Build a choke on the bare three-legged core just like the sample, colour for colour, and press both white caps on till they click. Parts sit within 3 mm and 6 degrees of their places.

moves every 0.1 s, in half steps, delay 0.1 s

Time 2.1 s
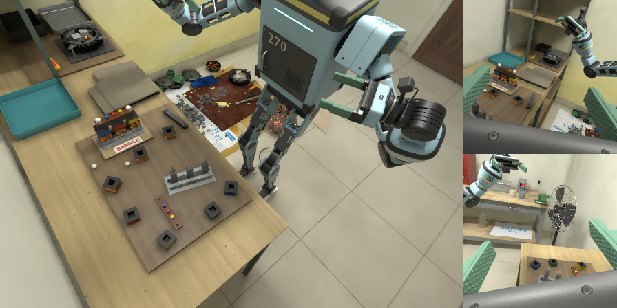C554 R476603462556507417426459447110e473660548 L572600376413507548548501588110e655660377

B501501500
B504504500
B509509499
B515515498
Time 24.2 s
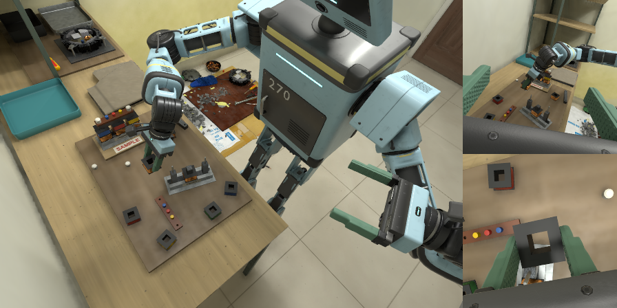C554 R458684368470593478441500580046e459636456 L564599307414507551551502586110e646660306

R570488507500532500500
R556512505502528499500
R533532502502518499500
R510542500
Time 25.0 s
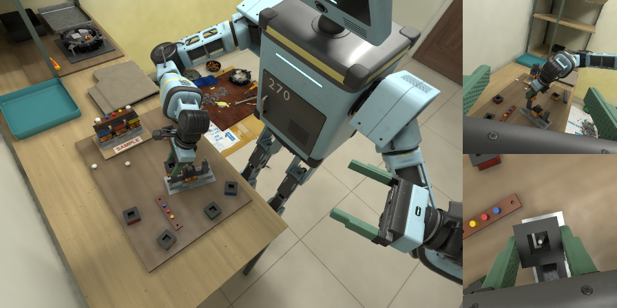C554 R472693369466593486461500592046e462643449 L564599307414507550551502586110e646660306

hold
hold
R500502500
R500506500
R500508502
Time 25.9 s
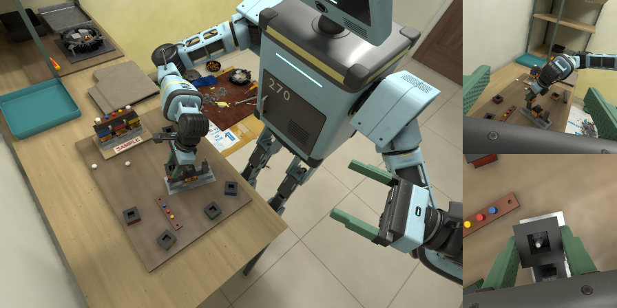C554 R472696369466593486461500592046e463645449 L564599307414507550551502586110e646660306

R500512500
R500510500
R500510500
R500510500
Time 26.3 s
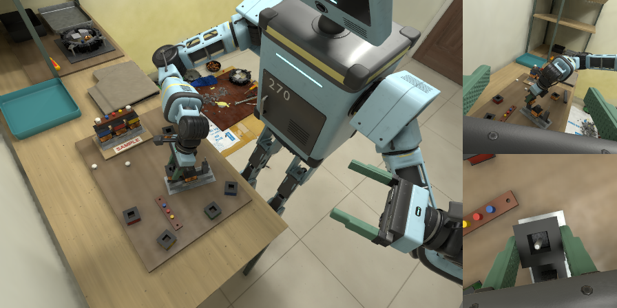C554 R472698369466593486461500592046e463646450 L564599307414507550551502586110e646660306

R500510500
R500510500
R500510500
R502510500
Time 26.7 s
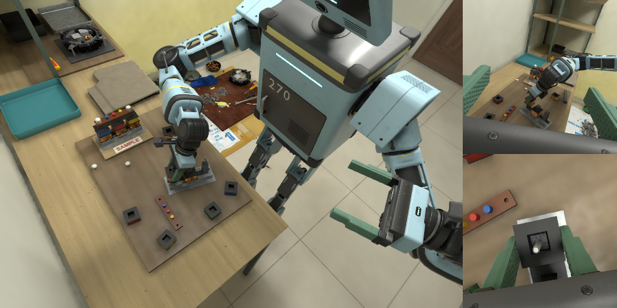C554 R472701369466593486461500592046e464647450 L564599307414507550551502586110e646660306

R502510500
R500510500
R500510500
R500510500
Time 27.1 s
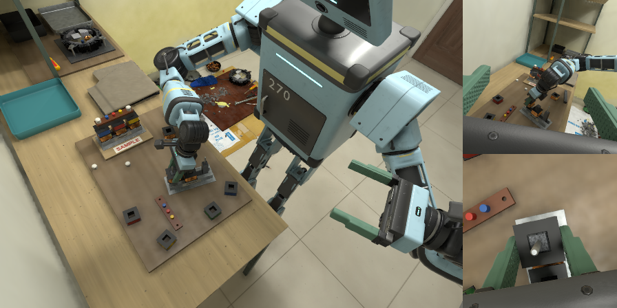C554 R472703369466593486461500592046e464648450 L564599307414507550551502586110e646660306

R500510500
R500510500
R500512500
R500512500
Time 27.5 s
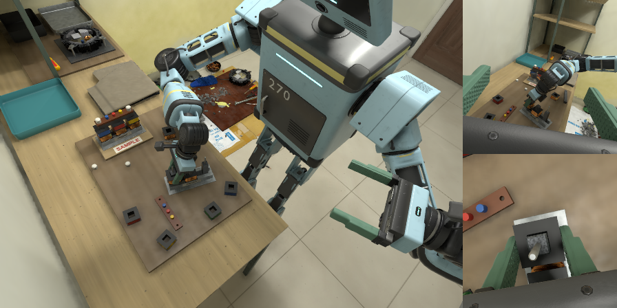C554 R472706369466593486461500592046e465649450 L564599307414507550551502586110e646660306

R500510500
R500510500
R500510500
R500508500
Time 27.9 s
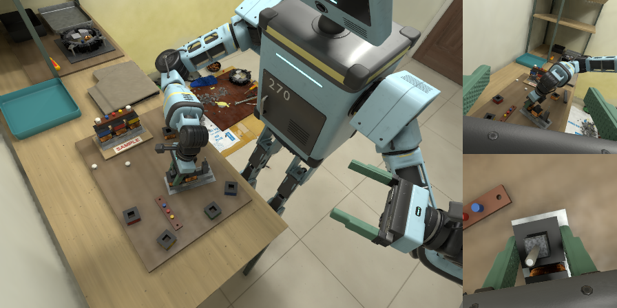C554 R472708369466593486461500592046e465651450 L564599307414507550551502586110e646660306

R500506500
hold
hold
R500500500500500500512e497494497
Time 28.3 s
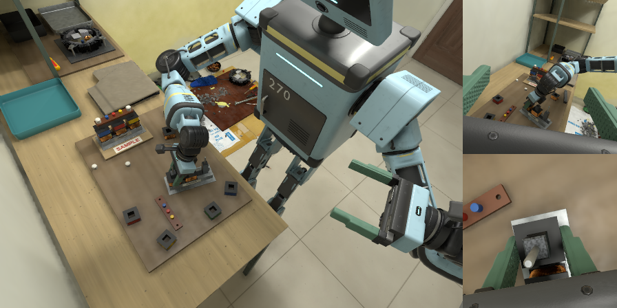C554 R472709369466593485461500592046e465651450 L564599307414507550551502586110e646659306

hold
hold
hold
hold
hold
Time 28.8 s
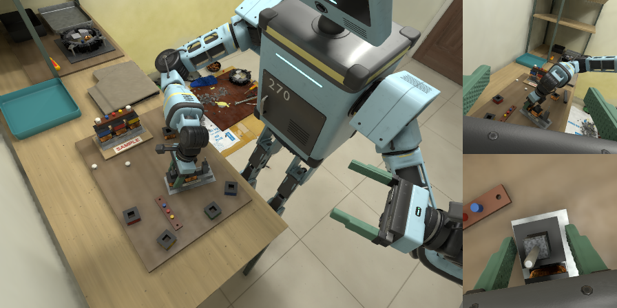C554 R472709369466593485461500592058e465650450 L564599307414507550551502586110e646660306

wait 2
R502476500
R502450500
R500422500500500498500
R500408502
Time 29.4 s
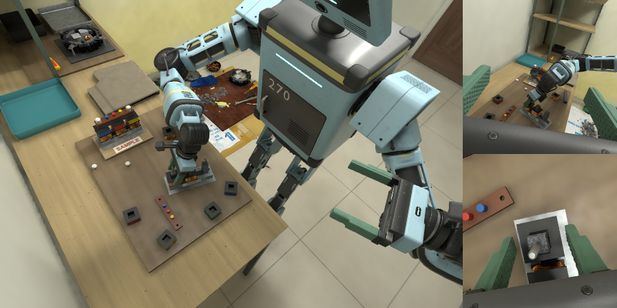C554 R472704369466593485461500592058e464648450 L564599307414507550551502586110e646660306

R497402514502498499500
R494410532502498499503
R487450561
R479496587501500496500
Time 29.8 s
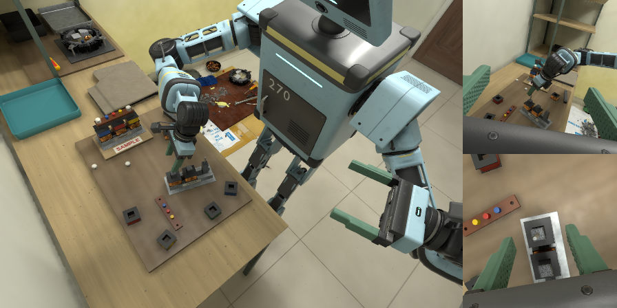C554 R471684372467593486460500592061e460640452 L564599307414507550551502586110e646660306

R475524603e492494609
R477530603e499490613
R479532602502500499500
R478532600502500499504
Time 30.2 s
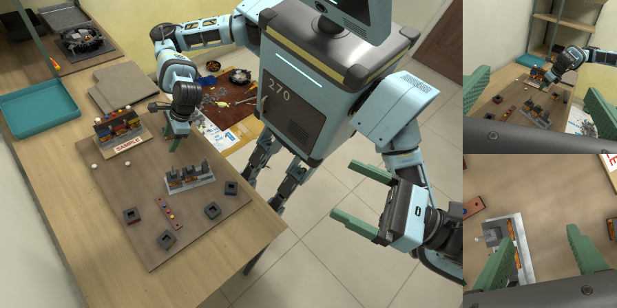C554 R466686393469594486460500592061e458638474 L564599307414507550551502586110e646660306

R477532602
R477534602500500498500
R479542594501500496500
R480548582
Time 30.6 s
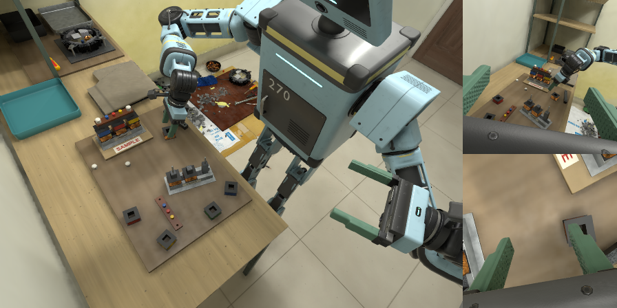C554 R461693415470594487460500592065e463635498 L564599307414507550551502586110e646660306

R487552554502498499500
R494548525
R498530508
R500510502
